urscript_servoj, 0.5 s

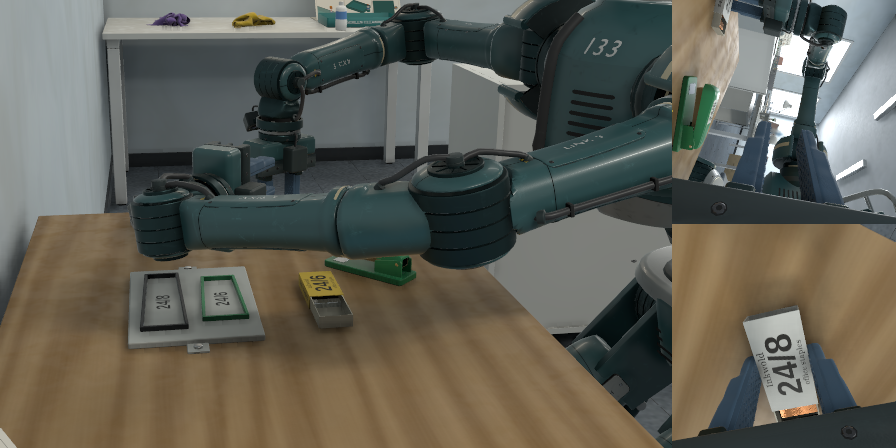R joints 91 71 -100 107 -93 81 91, 424 -355 18, 2 0 -100, -81 -58 -1, 41. L joints 78 14 -88 49 -9 88 -8, 484 -44 159, -56 -83 -1, -1 -1 100, 24. Torso joints 247. Base. Camera 613 1060 445, -18 -94 -29, -98 19 1
servoj([1.5884, 1.2388, -1.7394, 1.8710, -1.6187, 1.4095, 1.5827]) # right
rq_move(161) # right
servoj([1.3559, 0.2448, -1.5316, 0.8624, -0.1548, 1.5431, -0.1458]) # left
rq_move(200) # left
set_torso([0.247])
set_base([0.000, 0.000, 0.0000])

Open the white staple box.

servoj([1.5863, 1.2367, -1.7400, 1.8675, -1.6174, 1.4094, 1.5828]) # right
rq_move(135) # right
